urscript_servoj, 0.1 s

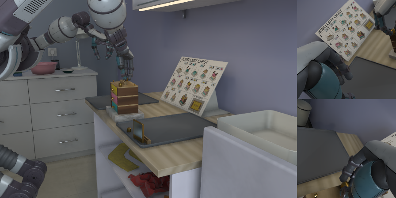R joints 169 17 -128 118 87 -22 46, 619 148 185, 5 1 -100, 51 86 3, 7, tips 21 45 153, 33 74 154, 9 71 154. L joints 149 102 -86 137 91 -75 24, 501 412 270, 5 -1 -100, -97 23 -5, 28, tips 22 -34 153, 34 -83 155, 9 -82 154. Torso joints 290. Base. Camera 529 -1208 388, 15 96 -23, 99 -15 0
servoj([2.9500, 0.2888, -2.2387, 2.0616, 1.5107, -0.3776, 0.8030]) # right
rq_move(240) # right
set_thumb([0.021, 0.045, 0.153]) # right
set_index([0.033, 0.074, 0.154]) # right
set_middle([0.009, 0.071, 0.154]) # right
servoj([2.6015, 1.7720, -1.5037, 2.3874, 1.5812, -1.3034, 0.4201]) # left
rq_move(194) # left
set_thumb([0.022, -0.034, 0.153]) # left
set_index([0.034, -0.083, 0.155]) # left
set_middle([0.009, -0.082, 0.154]) # left
set_torso([0.290])
set_base([0.000, 0.000, 0.0000])

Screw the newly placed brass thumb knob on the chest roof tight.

servoj([2.9205, 0.2942, -2.1739, 2.0948, 1.3082, -0.5559, 1.1595]) # right
rq_move(255) # right
set_thumb([0.022, 0.061, 0.147]) # right
set_index([0.032, 0.065, 0.151]) # right
set_middle([0.009, 0.064, 0.151]) # right
